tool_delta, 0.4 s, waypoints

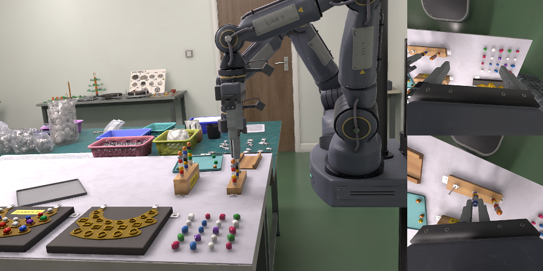R 71 343 1295, 0 100 0, 25 0 -97, 12. L 65 218 1069, 0 100 0, -20 0 -98, 110. Base. Camera 1297, -2 21 98, 100 8 0

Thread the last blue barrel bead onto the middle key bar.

R499500509500500500511 L500500500500500500500 B500500500
